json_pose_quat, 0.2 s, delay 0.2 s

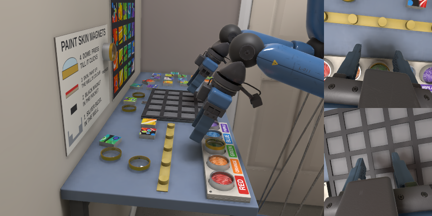R 435 -228 75, 52 -5 -85, -10 -100 0, 53. L 459 121 66, 39 -7 -92, -19 -98 0, 63. Base. Camera 568 732 362, -3 -93 -36, -100 1 4
{"right": {"position": [0.435, -0.228, 0.075], "rotation": [0.014, 0.961, -0.047, 0.272], "gripper": 0.053}, "left": {"position": [0.459, 0.121, 0.066], "rotation": [0.018, 0.975, -0.093, 0.201], "gripper": 0.063}, "base": [0.000, 0.000, 0.000]}

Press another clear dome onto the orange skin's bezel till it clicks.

{"right": {"position": [0.436, -0.228, 0.074]}, "left": {"position": [0.561, 0.130, 0.066], "rotation": [0.038, 0.962, -0.186, 0.198]}}
